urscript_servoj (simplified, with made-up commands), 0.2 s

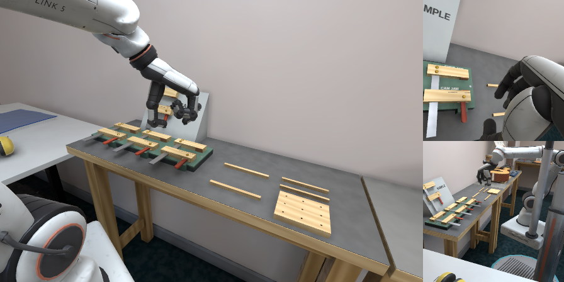R joints -33 -31 128 -49 70 36, 415 134 173, 0 0 -100, 98 -22 0, 27, tips 23 33 155, 24 100 156, 9 61 105, -14 57 94, -30 55 85. Torso joints 388. Base. Camera 95 -330 392, 65 63 -42, 72 -69 6
servoj([-0.5724, -0.5466, 2.2285, -0.8559, 1.2159, 0.6281])
rq_move(205)
set_thumb([0.023, 0.033, 0.155])
set_index([0.024, 0.100, 0.156])
set_middle([0.009, 0.061, 0.105])
set_ring([-0.014, 0.057, 0.094])
set_little([-0.030, 0.055, 0.085])
set_torso([0.388])
set_base([0.000, 0.000, 0.0000])

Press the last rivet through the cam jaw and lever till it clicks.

halt
